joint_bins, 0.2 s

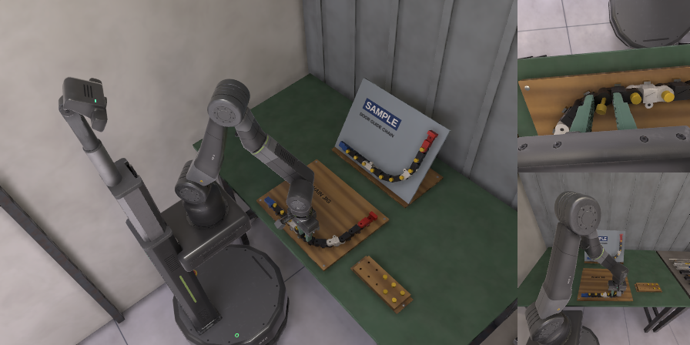R joints 50 35 106 0 39 130, 263 -341 45, 0 0 -100, 0 100 0, 26. Torso joints 481. Base. Camera -204 -1047 1393, 29 59 -76, 80 -59 -15

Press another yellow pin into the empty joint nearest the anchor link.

128 126 127 128 131 128 61 128 128 128 128
